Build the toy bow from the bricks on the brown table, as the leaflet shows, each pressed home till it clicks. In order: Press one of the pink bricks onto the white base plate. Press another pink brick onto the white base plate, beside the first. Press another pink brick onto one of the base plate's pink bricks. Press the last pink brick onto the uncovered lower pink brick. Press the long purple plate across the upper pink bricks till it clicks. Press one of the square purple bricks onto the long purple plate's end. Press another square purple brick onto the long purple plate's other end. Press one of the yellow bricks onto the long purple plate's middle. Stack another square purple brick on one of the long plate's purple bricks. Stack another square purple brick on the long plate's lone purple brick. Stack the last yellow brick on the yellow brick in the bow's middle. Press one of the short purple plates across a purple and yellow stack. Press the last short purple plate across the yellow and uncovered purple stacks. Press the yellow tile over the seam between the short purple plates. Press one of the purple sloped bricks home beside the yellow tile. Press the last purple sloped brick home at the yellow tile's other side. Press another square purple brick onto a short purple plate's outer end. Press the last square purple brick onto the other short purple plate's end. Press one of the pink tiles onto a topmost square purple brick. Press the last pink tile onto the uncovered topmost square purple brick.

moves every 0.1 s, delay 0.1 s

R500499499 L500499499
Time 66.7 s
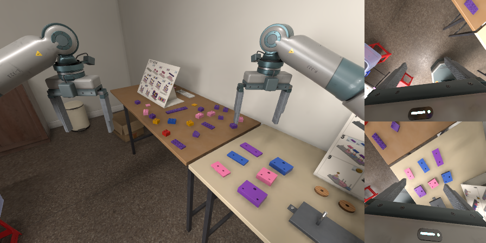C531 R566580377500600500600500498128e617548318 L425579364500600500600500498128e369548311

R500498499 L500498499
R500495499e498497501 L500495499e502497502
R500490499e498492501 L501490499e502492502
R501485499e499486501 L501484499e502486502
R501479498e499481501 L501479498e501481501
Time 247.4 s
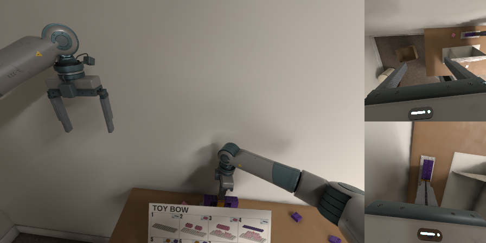C531 R546680373500600500491500400003e608606314 L425579364500600500600500498128e369548310

hold
R500493499500500500540
R502486498500500500540
R513483496500502500524
R527486492500505500500
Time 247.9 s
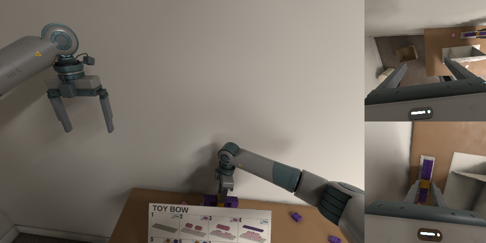C531 R546679373500600500491500400044e608606314 L425579363500600500600500498128e369548310

R544493486500509500500
R558498482500512500500
R569504478500514500500
R577507476500516500500
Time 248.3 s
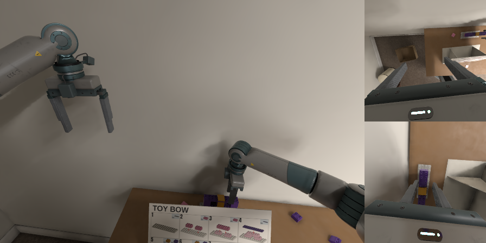C531 R558676369500600500483500401049e618604308 L425579363500600500600500498128e369548310

R584512474500517500500
R589514473500518500500
R592516472500519500500
R594517471500520500500
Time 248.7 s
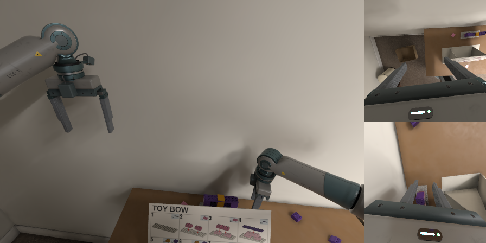C531 R585679361500600500465500406049e635602293 L425579363500600500600500498128e369548310

R595518471500520500500
R595519471500519500500
R593519472500519500500
R590519473500518500500
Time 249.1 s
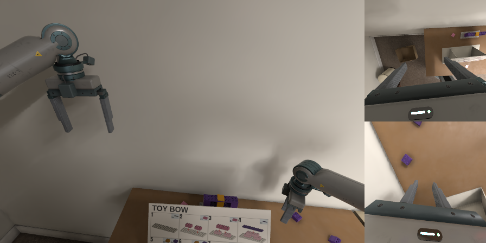C531 R615686352499600500445500417049e649598276 L425579364500600500600500498128e369548310

R584518474500518499500
R578518476500516499500
R569516478500515499500
R560513481500513499500
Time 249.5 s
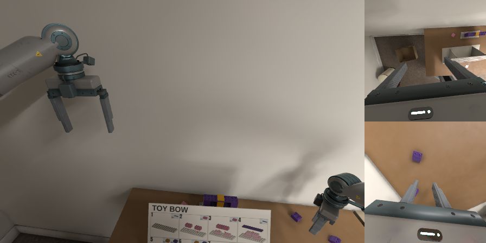C531 R644692344499600500429499430049e655595265 L425579364500600500600500498128e369548311

R546510485500510499500
R533507490501507499500
R519504493
hold
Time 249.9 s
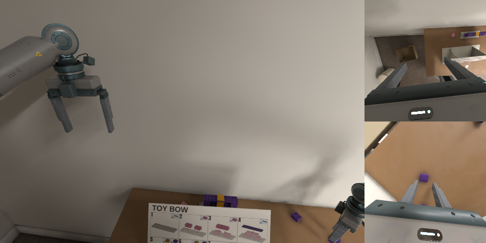C531 R661697339499600499420499439049e656594261 L424579364500600500600500498128e369548311

hold
hold
hold
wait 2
R498498500
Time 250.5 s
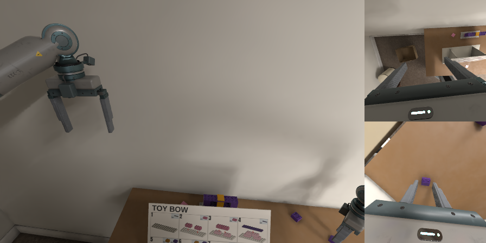C531 R664697338500600500420500440049e657594260 L425579364500600500600500498128e369548311

hold
hold
R498498499
hold
hold
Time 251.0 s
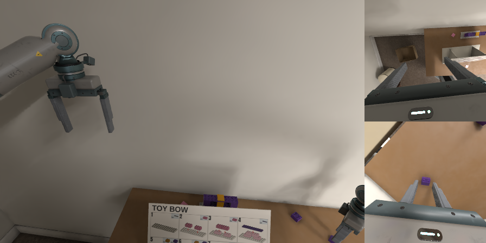C531 R663697338500600500420500440049e657594260 L425579364500600500600500498128e369548311

hold
R499509498
R499519498
R498523498
R499519499500500500500
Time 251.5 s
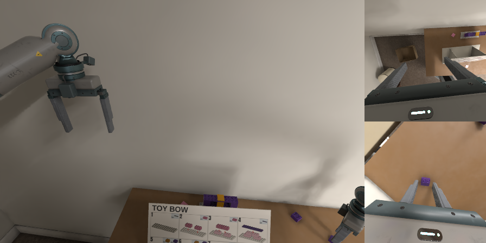C531 R663700338500600500420500440049e656596261 L425579364500600500600500498128e369548311

R499511499
R499505498
hold
hold
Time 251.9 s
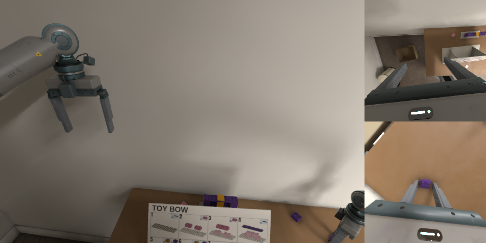C531 R663705338500600500420500440049e655599262 L425579364500600500600500498128e369548311

hold
hold
R500499500500500500460
R500499500500500500460
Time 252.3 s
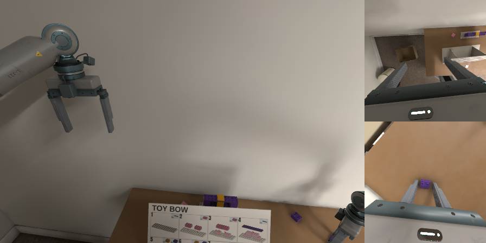C531 R663705338500600500420500440047e655599262 L424579364500600500600500498128e369548311

R499498500500500500467
R499498499
R499491499
R499479499
R492469502500498500500
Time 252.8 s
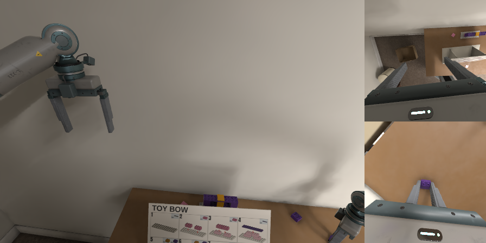C531 R663705338500600500420500440031e655598262 L425579364500600500600500498128e369548311

R478464505500495500500
R461465511500491500500
R446467516500488500500
R433470520500485500500
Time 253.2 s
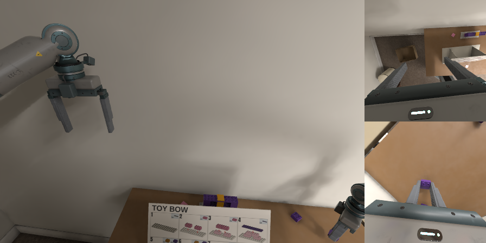C531 R658695340500600500422500437031e657594261 L425579364500600500600500498128e369548311

R422473523500483500500
R415475525499482500500
R409476527499480500500e477511543
R406478528499479501500e471512549
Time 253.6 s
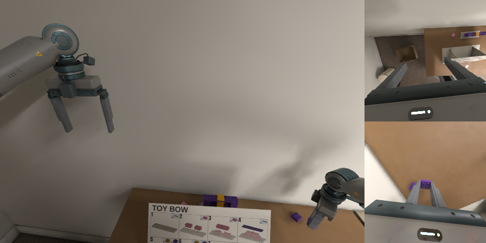C531 R634686347500600500435500424031e654595267 L425579364500600500600500498128e369548311

R404480529500479501500
R403482529500479500500
R404484529500479500500
R406487527500479500500
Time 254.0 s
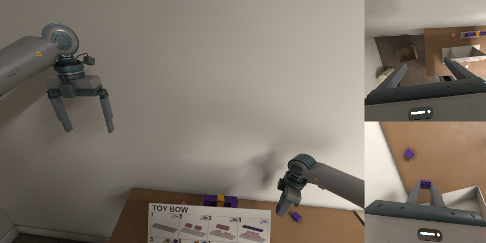C531 R603679357500600500455500411031e644599283 L425579364500600500600500498128e369548310

R411490526500480501500
R418492524501482501500
R428496521501484500500
R441500516501487500500
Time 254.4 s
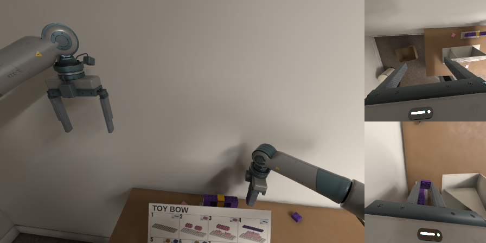C531 R573676366500600499477499403031e628603301 L425579363500600500600500498128e369548310

R456503512501490500500
R471506508500493501500
R485509504
R495509501
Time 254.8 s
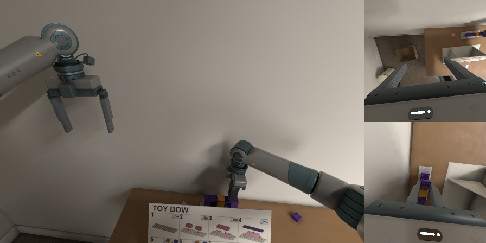C531 R557677371500600500490500401031e616604310 L425579363500600500600500498128e369548310

R499506499501500500500
hold
hold
hold
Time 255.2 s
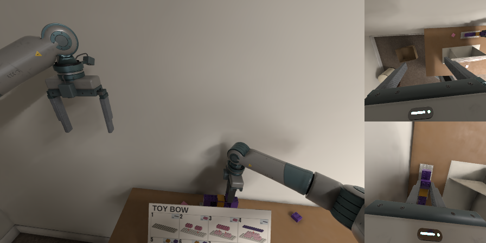C531 R555679372500600500491500400031e614606310 L425579363500600500600500498128e369548310

hold
hold
R502499499
R502500499
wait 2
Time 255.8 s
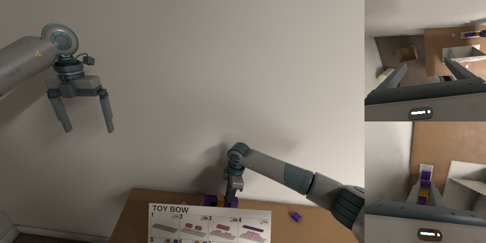C531 R555679372500600500491500400031e614606310 L425579363500600500600500498128e369548310

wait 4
R499500499
R498501500
R497501500
R496500500
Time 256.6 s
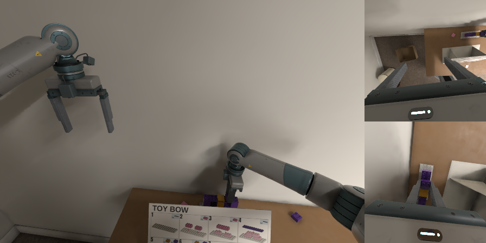C531 R555680372500600500491500400031e614606310 L425579363500600500600500498128e369548310

hold
hold
hold
R500501499
R500506499
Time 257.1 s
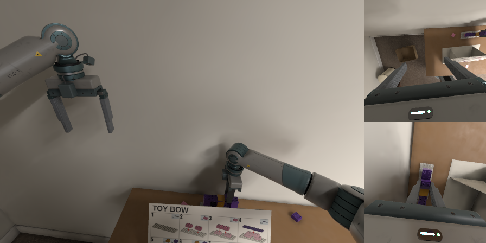C531 R554680372500600500491500400031e613606311 L425579363500600500600500498128e369548310

R500511499
R500510499
hold
R500504499
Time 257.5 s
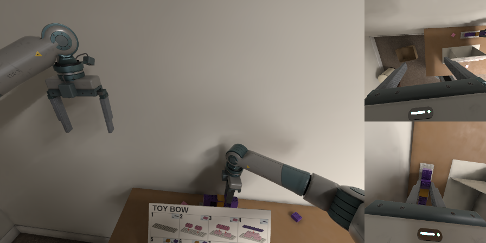C531 R554681373500600500491500400031e613607311 L425579364500600500600500498128e369548311

R500501499
R501500499
hold
hold
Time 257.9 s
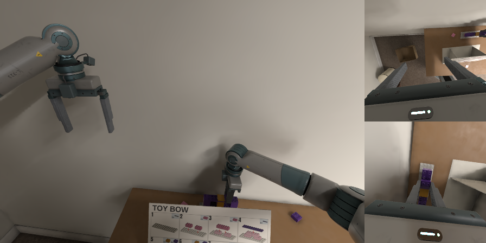C531 R554681373500600500491500400031e613607311 L425579364500600500600500498128e369548311

hold
R500500499500500500517
hold
R500500499
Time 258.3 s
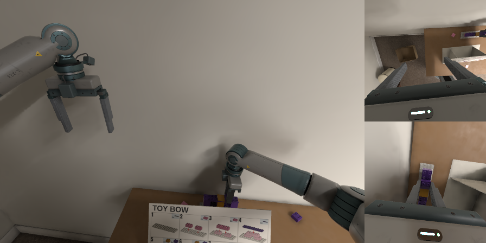C531 R554681372500600500491500400036e613607311 L425579363500600500600500498128e369548310

hold
R501493499
R501482499
R506472495500499500500
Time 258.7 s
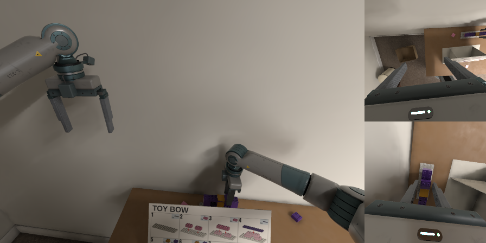C531 R554681372500600500491500400048e613607310 L425579363500600500600500498128e369548310

R516468488500498500500
R529470479500497501500
R541473472500495501500
R552478464499494501500
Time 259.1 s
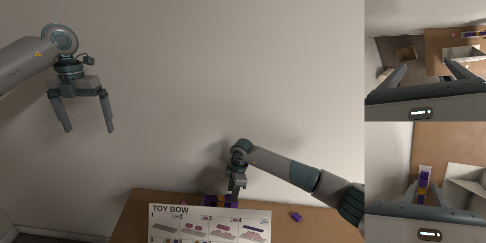C531 R558672369500600500493500400048e619602309 L425579363500600500600500498128e369548310

R559484457499493501500
R565491451499492500500
R569498446499492500500
R572505442499491500500
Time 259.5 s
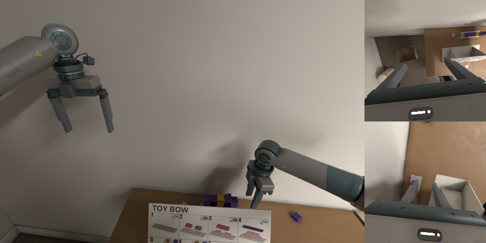C531 R576666357499600500500500400048e636597295 L425579363500600500600500498128e369548310

R574510438499491500500
R575515435499491500500
R576519433499491500500
R576522432500491500500
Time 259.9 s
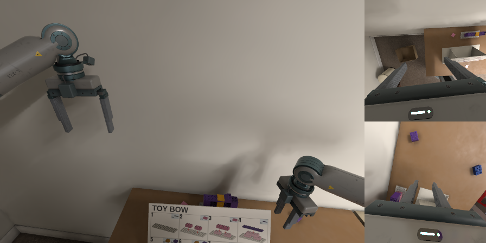C531 R600669337499600500511500401048e654590271 L425579364500600500600500498128e369548310

R575525432500491500500
R574526433500491500500
R573527434500491500500
R571527435500492499500
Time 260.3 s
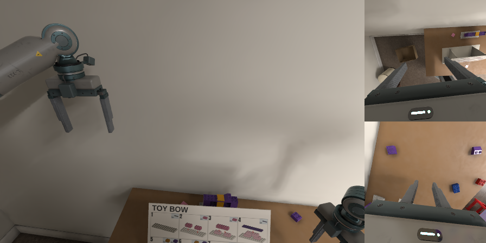C531 R625678315499600500521500402048e664578246 L425579364500600500600500498128e369548311

R568527437500492499500
R564526440500492499500
R560524443500493499500
R555522449500494499500
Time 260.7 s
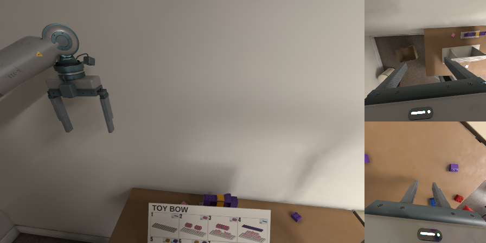C531 R648687295499600500530500405048e667566231 L425579364500600500600500498128e369548311

R548520455500495499500
R539516463500495499500
R529512472
R518507482
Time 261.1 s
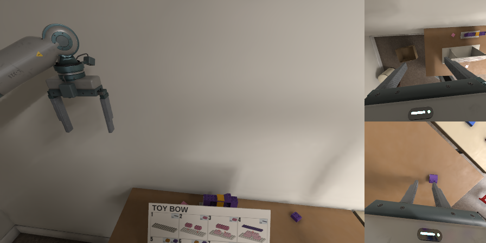C531 R664695279500600500537500407048e666560226 L425579364500600500600500498128e369549311

hold
R503500496
hold
hold
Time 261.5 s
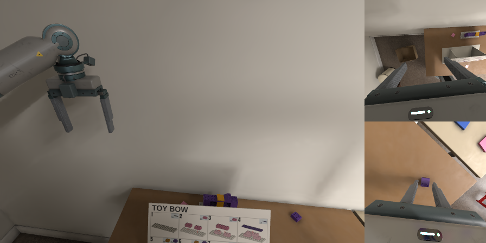C531 R669697275500600500538500408048e666560226 L424579364500600500600500498128e369549311

hold
hold
R499499499
R498499499
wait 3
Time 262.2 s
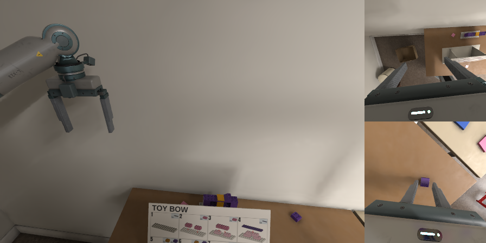C531 R669697275500600500538500408048e666560226 L424579364500600500600500498128e369548311

R498509500500499500500
R498518500
R498523500
R499520500
R499512499
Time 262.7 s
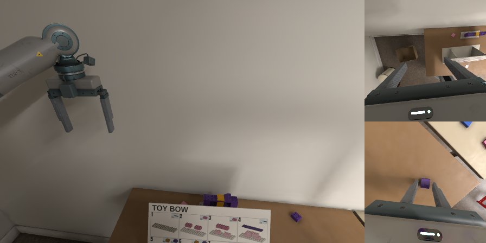C531 R669702275500600500539500408048e667563228 L425579364500600500600500498128e369549311

hold
hold
hold
hold
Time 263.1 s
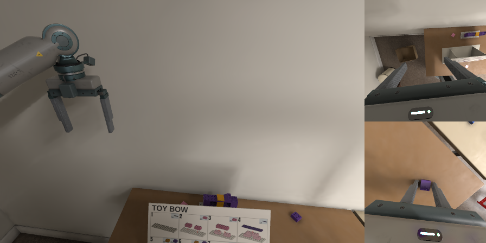C531 R669705275500600500539500408048e666566229 L424579364500600500600500498128e369548311

hold
R499499500500500500460
R499499499500500500460
R499499499500500500460
R499498499500500500490
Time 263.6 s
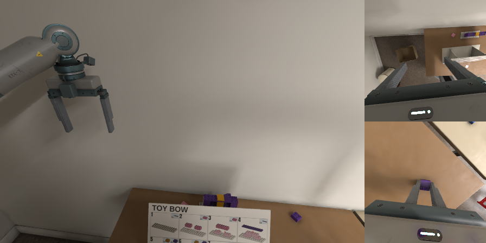C531 R669705275500600500539500408031e666566229 L424579364500600500600500498128e369548311

R499491499500500500490
R499478499500500500490
R495467504
R486463512500501500500
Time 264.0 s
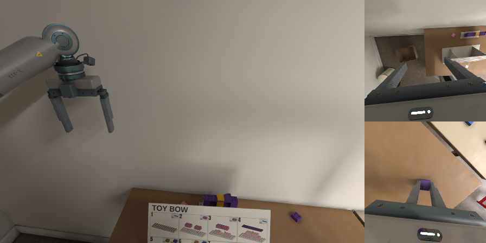C531 R668701275500600499539499408031e666564228 L424579364500600500600500498128e369548311

R474464523500502501500
R463466532500503501500
R455467542500504501500
R447469548500505500500
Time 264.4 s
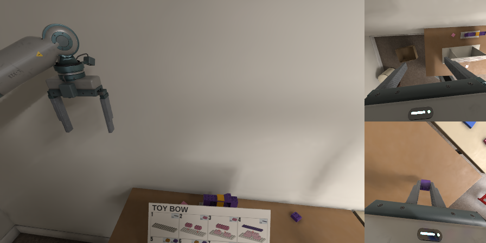C531 R660690283499600500537500407031e667559226 L424579364500600500600500498128e369548311

R441471554500506500500
R436473557500507500500
R433474561500507501500
R429475563500507501500e491543554
